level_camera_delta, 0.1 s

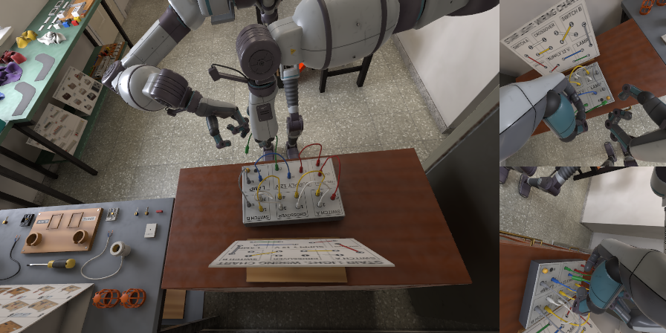R -133 596 433, 40 62 -68, 70 27 66, 26, tips 24 26 133, 25 90 135, 9 54 93. L -54 539 430, -10 87 49, -17 -50 85, 0, tips 23 -49 134, 28 -64 136, 9 -56 78. Base. Camera 799, -14 86 49, 99 16 0

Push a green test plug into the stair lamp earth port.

R529521485499499496494t500504500i501495500m500500500 L500500499t502491495i502508495m500500500 B500500500
